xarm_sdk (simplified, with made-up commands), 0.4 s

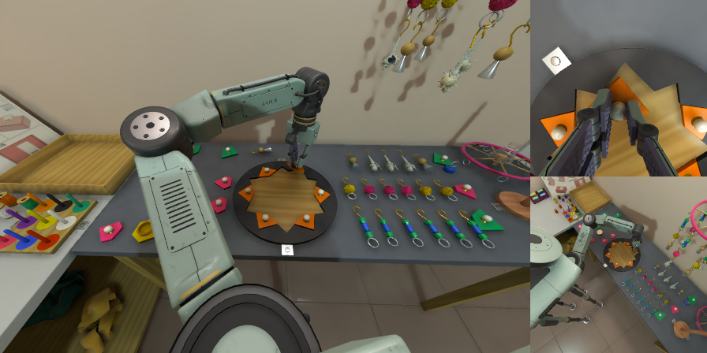R 668 -235 70, 0 1 -100, -75 -66 -1, 16. Base. Head -13 45. Camera 235 -19 462, 69 -16 -70, -23 -97 0
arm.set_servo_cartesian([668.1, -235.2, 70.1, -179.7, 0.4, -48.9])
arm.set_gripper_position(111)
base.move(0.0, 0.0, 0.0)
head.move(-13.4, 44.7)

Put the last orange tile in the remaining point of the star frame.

arm.set_servo_cartesian([665.9, -248.0, 49.3, -179.7, -0.1, -43.0])
arm.set_gripper_position(0)
base.move(-0.1, 0.1, 0.0)
